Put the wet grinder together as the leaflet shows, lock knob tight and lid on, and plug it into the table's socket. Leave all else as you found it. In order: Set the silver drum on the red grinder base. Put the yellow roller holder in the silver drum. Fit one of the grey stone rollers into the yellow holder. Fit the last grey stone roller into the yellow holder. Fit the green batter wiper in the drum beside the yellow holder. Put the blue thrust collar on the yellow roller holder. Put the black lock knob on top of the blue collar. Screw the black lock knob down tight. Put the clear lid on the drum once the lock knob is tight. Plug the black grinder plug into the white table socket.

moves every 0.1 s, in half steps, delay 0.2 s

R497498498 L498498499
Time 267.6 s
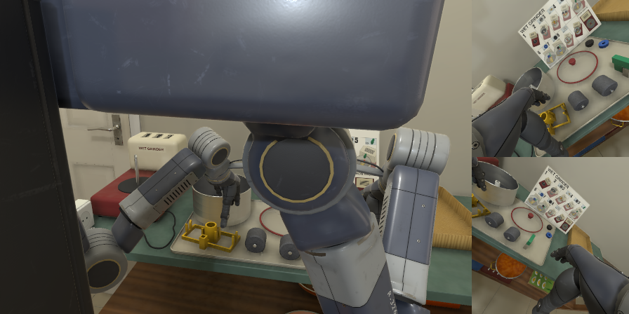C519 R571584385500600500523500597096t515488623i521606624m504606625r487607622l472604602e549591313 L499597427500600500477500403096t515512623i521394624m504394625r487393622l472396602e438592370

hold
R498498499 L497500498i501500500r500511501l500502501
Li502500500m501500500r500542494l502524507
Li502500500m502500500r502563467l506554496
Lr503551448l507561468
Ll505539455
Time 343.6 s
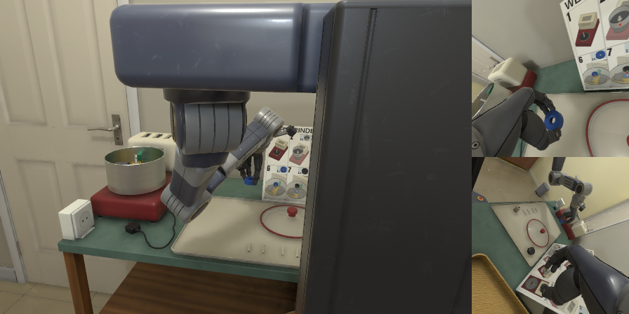C519 R633573478496595531400498492030t515524624i524569625m506569625r490540566l478539560e655525392 L512595482501600499547499412033t515479624i523430625m505430625r490457556l478458551e474579410

L398468523500486500500e464484502
L397468520500486500500e464482502
L397468520500486500500
L399468521500486500500
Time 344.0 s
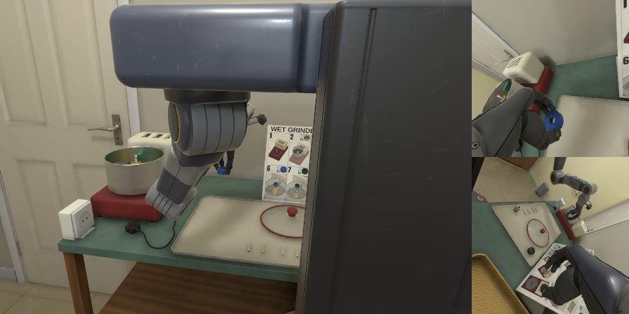C519 R633574478496595530400498492030t515524624i524569625m506569625r490540566l478539560e655526392 L489588487501600499556499417033t515479624i523430625m505430625r490457556l478458551e465577409

L398468523502488501500
L398468523500486503500
L399468521499486502500e467466511
L399468521500486500500e466464510
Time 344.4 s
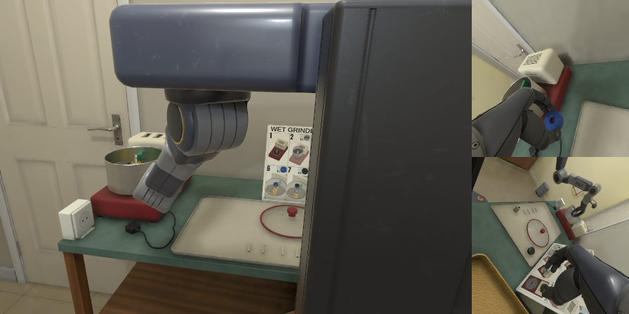C519 R633574478496595530400499492030t515524624i524569625m506569625r490540566l478539560e655525392 L464581492500600499565499424033t515479624i523430625m505430625r490457556l478458551e457571410

L399468521502486501500e470464511
L400468519502486501500e473460513
L399468521502486501500t503467489i498517495
L397476520500486500500t502469490i498516495m500514495
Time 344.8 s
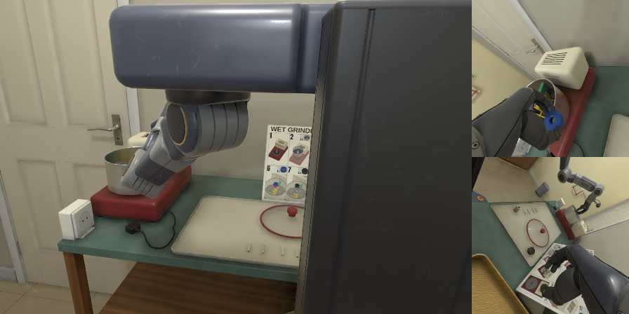C519 R632574478496595530400499492030t515524624i524569625m506569625r490540566l478539560e655526392 L444575497500600499572499431033t515479624i523430625m505430625r490457556l478458551e451565412

L399488521500486500500t502467489i498517495m500515495
L410512519502488501500t503463486i498519494m500517493
L429536513502488501500t504459483i498522493m500520492
L458544507502490501500t505457482i498523492m500521491
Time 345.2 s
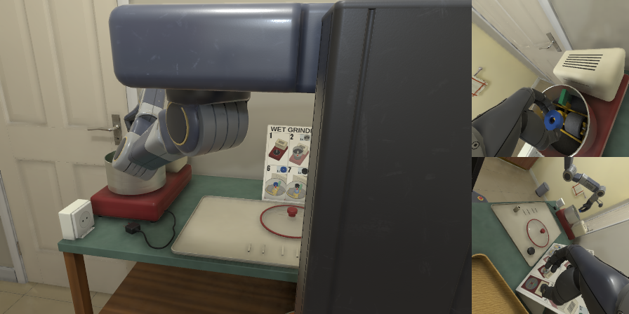C519 R632573478496595531400499492030t515524624i524569625m506569625r490540566l478539560e655525392 L422571501501600499579499439033t515478624i523430625m506430625r490457556l478458551e446556415

L484540501502494501500
L498524499t505460484i497520493m499519492
Lt504467489i496516495m499515494
L502500497t505469490i496515496m499514495
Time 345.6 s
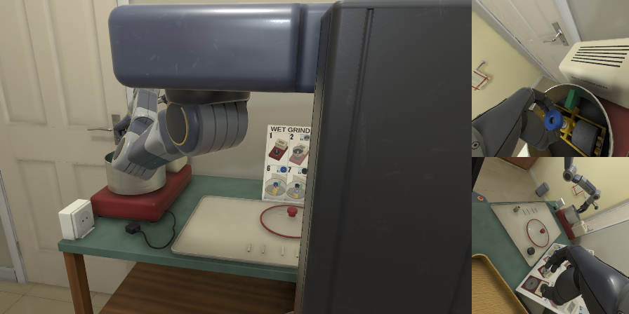C519 R632573478496595530400499492030t515524624i524569625m506569625r490540566l478539560e655525392 L413580503501600499582499443033t514478624i525431625m507430625r490457556l478458551e446555415

hold
hold
hold
hold
